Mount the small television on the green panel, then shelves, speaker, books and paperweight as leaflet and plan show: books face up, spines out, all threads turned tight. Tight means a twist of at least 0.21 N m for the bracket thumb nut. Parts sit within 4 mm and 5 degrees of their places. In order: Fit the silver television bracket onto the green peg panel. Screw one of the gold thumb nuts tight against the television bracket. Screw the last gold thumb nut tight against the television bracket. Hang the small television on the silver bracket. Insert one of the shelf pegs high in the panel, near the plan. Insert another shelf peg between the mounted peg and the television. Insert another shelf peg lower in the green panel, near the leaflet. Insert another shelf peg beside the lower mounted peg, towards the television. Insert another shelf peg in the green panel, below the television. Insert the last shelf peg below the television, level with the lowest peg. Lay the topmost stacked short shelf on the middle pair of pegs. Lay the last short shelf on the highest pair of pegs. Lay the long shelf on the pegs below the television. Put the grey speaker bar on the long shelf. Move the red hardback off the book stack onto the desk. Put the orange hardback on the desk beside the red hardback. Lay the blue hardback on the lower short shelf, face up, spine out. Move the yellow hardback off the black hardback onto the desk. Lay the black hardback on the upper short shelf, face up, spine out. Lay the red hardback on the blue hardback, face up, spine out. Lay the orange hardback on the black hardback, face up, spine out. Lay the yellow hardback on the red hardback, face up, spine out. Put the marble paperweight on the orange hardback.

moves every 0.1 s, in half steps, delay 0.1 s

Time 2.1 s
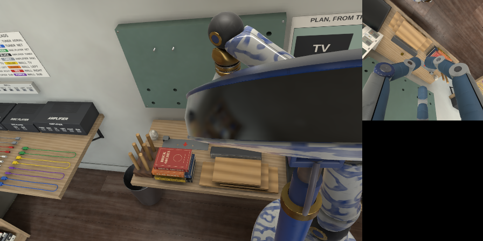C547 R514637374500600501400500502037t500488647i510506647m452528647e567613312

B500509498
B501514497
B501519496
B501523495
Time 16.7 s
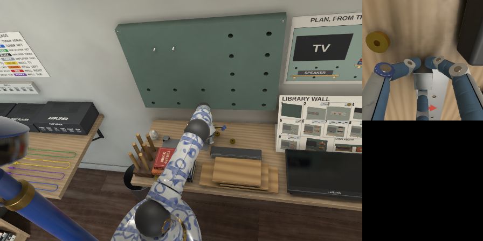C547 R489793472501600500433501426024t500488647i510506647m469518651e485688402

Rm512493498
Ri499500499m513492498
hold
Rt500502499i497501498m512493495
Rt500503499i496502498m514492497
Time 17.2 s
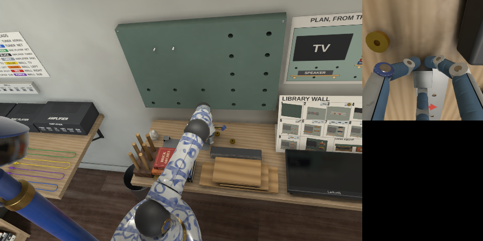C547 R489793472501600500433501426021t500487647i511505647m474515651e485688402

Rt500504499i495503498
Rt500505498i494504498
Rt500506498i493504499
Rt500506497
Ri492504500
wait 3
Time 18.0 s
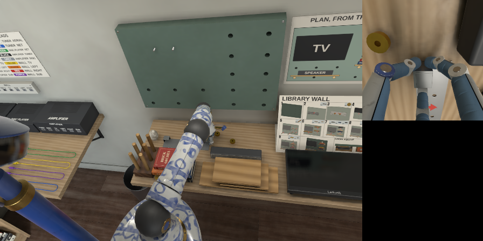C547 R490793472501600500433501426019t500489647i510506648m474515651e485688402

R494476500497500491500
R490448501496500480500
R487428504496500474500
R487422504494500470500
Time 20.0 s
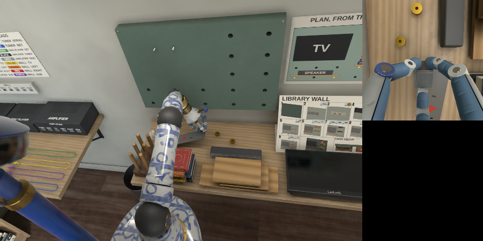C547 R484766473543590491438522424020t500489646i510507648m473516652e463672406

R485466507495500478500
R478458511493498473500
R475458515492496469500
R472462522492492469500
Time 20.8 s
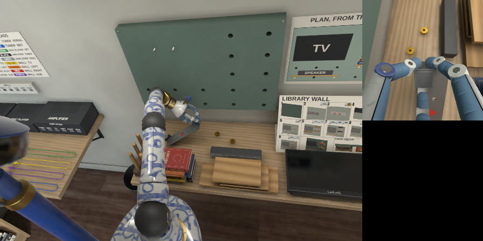C547 R477753479571570488453533418020t500489646i510508649m474515652e444682410

hold
hold
Rt500499500i501497497m503499497
Rt500498501i504497498m515491496
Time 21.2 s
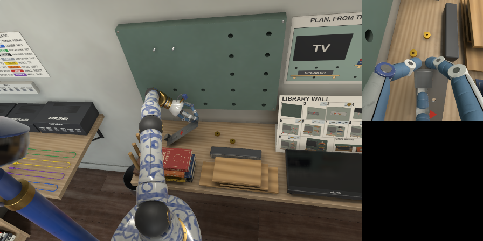C547 R475751481575565489457535417020t500489646i510508649m474515652e441685411

Rt500497501i506497498
Ri503498498m515492496
R500498500t500501499i498500499m514493495
Rt500505498i496501500m514493495
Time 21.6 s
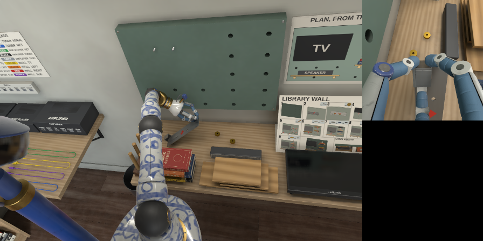C547 R475751481575565489457535417022t500485648i514504646m476512651e441685411

Rt500508497i496502501m514493495
hold
hold
hold
hold
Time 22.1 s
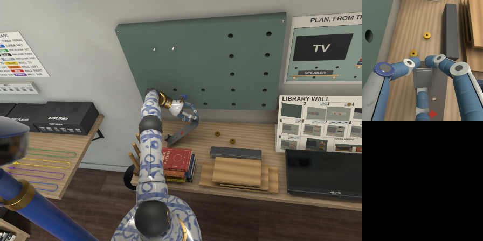C547 R475751481575565489457535417019t500487647i512505647m477513651e441685411

hold
hold
R498496501
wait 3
R486488509499492492500
R475480519499486484500
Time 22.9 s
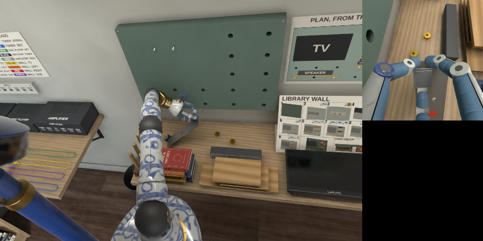C547 R475751481575565489457535417019t500487647i512506647m477513651e440686411

R466476524498484480500
R466476524497484478500
R465476522499482477500
R465476520501482477500
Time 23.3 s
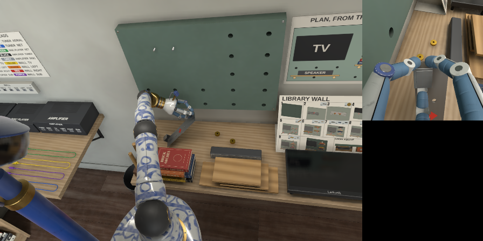C547 R469746486585553497472539412018t500488647i512506647m478512650e433692411

R462478519501482477500
R459480518501484477500
R461480515503484476500
R460482513503482476500
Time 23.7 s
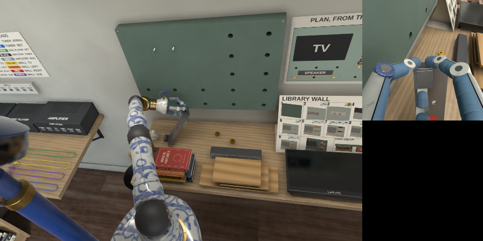C547 R461741490592537509491543410017t500488647i512506647m479512650e425697409

R461482509503482476500
R460484507503484478500
R462486506504486480500
R468488504504488482500
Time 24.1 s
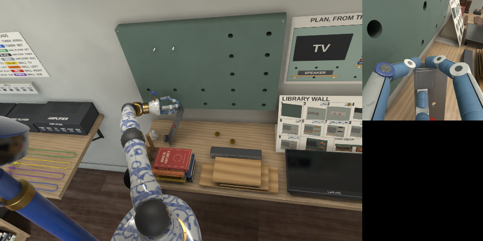C547 R453737493596520521510545411016t500488647i512506647m480511649e418697407

R482492502503492489500
hold
hold
hold
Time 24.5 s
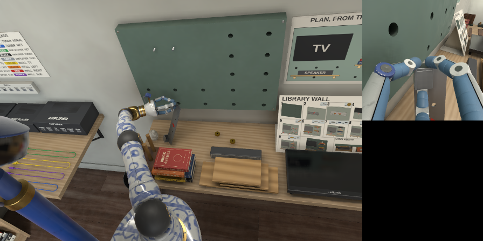C547 R449736494596511527520545413015t500489647i511506647m480511649e415698406

hold
R487488498501494491500
R473478494505488484500e468476487
R466472492508484479500e463472483
R463468491509482476500t500499500i498499499e467472484
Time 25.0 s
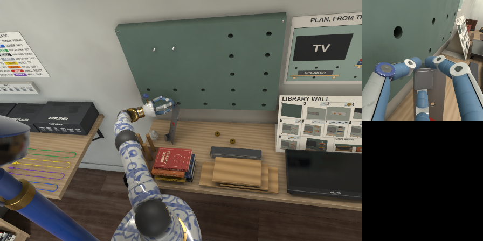C547 R446734494595504532527545415015t500489647i511506647m480511649e412696405

R464466487509482476500t500498500i497499499m512493496
R463462483511482477500m513493495
R463460478512480479500i496500499
R465458476512480479500t500502499m513494495
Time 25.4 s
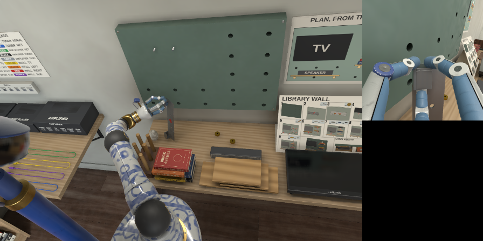C547 R438726491588484544546545424015t500487647i510505647m480509649e405689401

R467454469512480479500t500504499i497501499m512494495
R468454466513478481500t500502500i502500501m510495496
R476450466514476485500t500502500i504500501m511494495
R484444472513474489500t500502500i506500501m511494494
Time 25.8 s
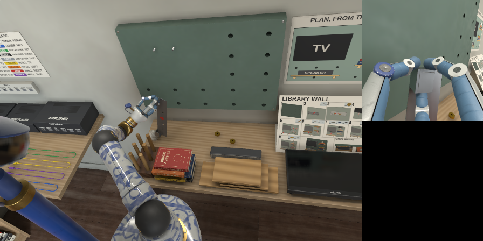C547 R430716486576467556565543437009t500488647i508506646m486506647e398680395

R499434484508472493500t500503499i502501500m511493494
R513422496505472496500t500504499i499500500m511493494
R524418503504474499500t500505498m511493494e512426473
R526420508504476501500t500505497m512493493
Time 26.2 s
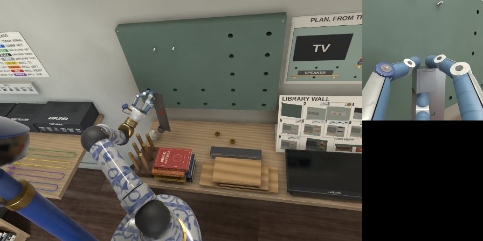C547 R428702482561459568579543456010t500488647i512506647m489506646e397665388

R527420512503478501500
R528420516502478499500
R530420520502478499500
R528424522500476500500
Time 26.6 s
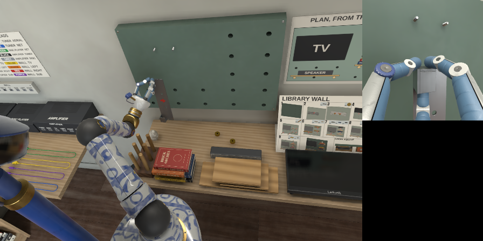C547 R434685485548457577585544471008t500489646i511506647m490507645e403650383

R526432527500476500500
R525440530501476502500
R518454530501478502500
R515468527500482500500
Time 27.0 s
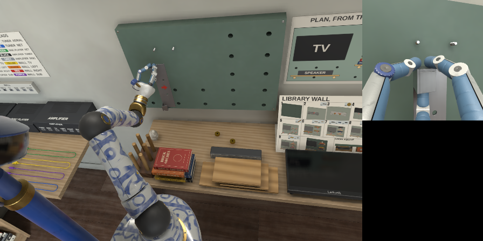C547 R439670492535458584588545487008t500489646i511505647m490507645e411641380

R508482516499488498500
hold
hold
hold
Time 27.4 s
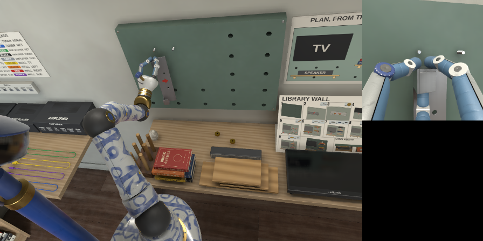C547 R440666495527458587589545494007t500489646i511505647m490507645e415639380

R495476504503504501500t500499501e493500492
R489454506503510501500m512492493
R483434506504514499500t500498501
R483426506504516499500i498501499m512493492
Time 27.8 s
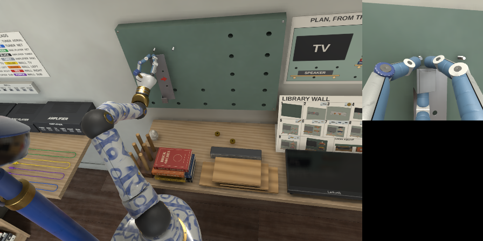C547 R439662496530457585588546492008t500487647i511505647m490506645e414638378

R481424506503518501500t500502498i498502498m513493492
R481428506503516501500t500505497i497503498
R485436507504514501500
R488446508504512499500
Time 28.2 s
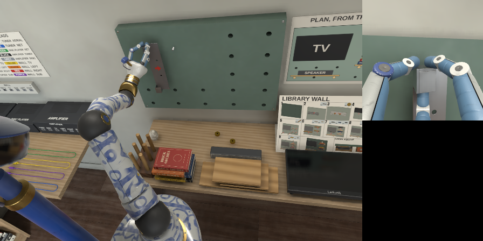C547 R435646497540456580587547482008t500486647i511506646m492506644e413636375

R494462513502506499500t500503500i498500501
R499476517t500504500i497499502m512492492
R506488517t500505499i495499501m513492492
R505494515t500507498i494499500
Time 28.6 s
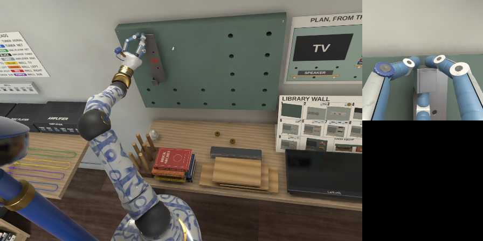C547 R434638500545455577585547478008t500487648i512506648m492506644e413637376

R501498508t500508496i494500497
R499498504t500508495m513492491
R499498503
R501500502
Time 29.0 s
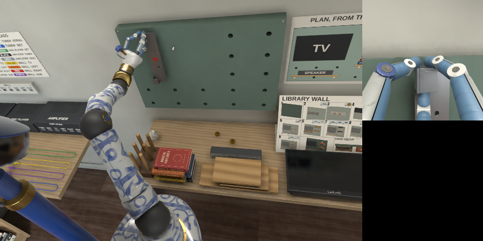C547 R434638503545455577585547478007t500488647i510505648m493508644e413638378

R503502501
R504500501t500499500i500501499
R504498501i500501498
R504496501i500502498
